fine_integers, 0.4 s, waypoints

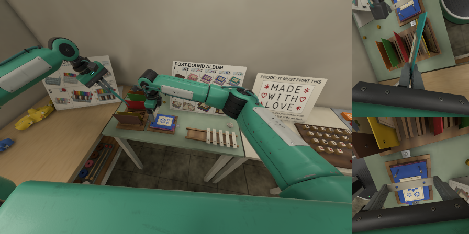R 566 147 894, 1 0 -100, 99 -11 1, 100. L 587 361 1028, 16 -30 -94, -77 56 -31, 5. Camera 132 7 1389, 64 4 -77, 6 -100 0
56608,14742,89406,23363,20917,30,9954,58670,36143,102844,-13708,27591,-5451,485

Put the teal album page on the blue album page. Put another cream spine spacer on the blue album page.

56654,15685,89291,23362,20913,21,9400,58680,36385,102870,-13426,27819,-5753,0
